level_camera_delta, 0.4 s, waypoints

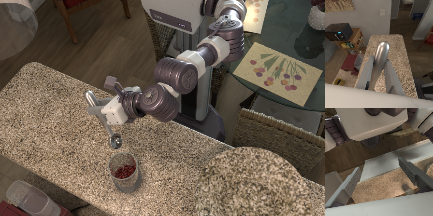R -121 690 949, 19 98 -2, 84 -18 -50, 104. L -228 794 497, -82 49 28, 47 31 83, 26. Camera 1058, -4 85 52, 100 5 0

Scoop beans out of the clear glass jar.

R500500500 L519487444520488523474
